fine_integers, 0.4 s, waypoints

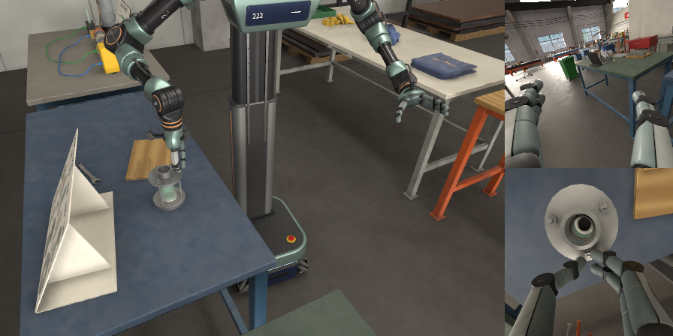R 313 -416 135, 0 0 -100, -95 32 0, 5, tips 0 -12 146, 12 11 147, -12 10 146. L 467 381 248, 91 -40 -7, -41 -87 -28, 126, tips 0 75 145, 12 -74 147, -12 -74 147. Base. Camera 1243 -519 808, -75 29 -60, 36 93 0
31256,-41645,13514,18366,-25475,-17,521,0,-1216,14587,1151,1053,14728,-1152,977,14618,46718,38067,24771,21003,-7635,20766,12610,0,7515,14544,1152,-7408,14653,-1151,-7408,14653,0,0,0

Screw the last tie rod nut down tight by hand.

31299,-41623,12658,18010,-25720,-24,0,0,-882,14489,1152,793,14551,-1151,1004,14629,46716,38067,24767,21003,-7630,20764,12610,0,7516,14544,1151,-7410,14652,-1152,-7410,14652,9,-4,5
